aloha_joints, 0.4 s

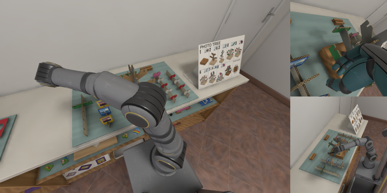R joints -41 17 3 80 -36 93 113, 428 208 177, 5 3 -100, 42 -91 0, 17, tips 13 24 104, 18 54 105, 3 54 105. Torso joints 410. Base. Head -23 51. Camera 10 129 576, 58 -25 -78, -39 -92 0
[-0.721, 0.297, 0.060, 1.404, -0.637, 1.628, 1.965, 0.21, 0.013, 0.024, 0.104, 0.018, 0.054, 0.105, 0.003, 0.054, 0.105, 0.410, 0.000, 0.000, 0.000, -0.405, 0.888]

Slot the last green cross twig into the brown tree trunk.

[-0.712, 0.342, 0.097, 1.386, -0.673, 1.497, 1.682, 0.21, 0.013, 0.024, 0.105, 0.018, 0.054, 0.106, 0.003, 0.053, 0.105, 0.410, 0.000, 0.000, 0.000, -0.403, 0.887]
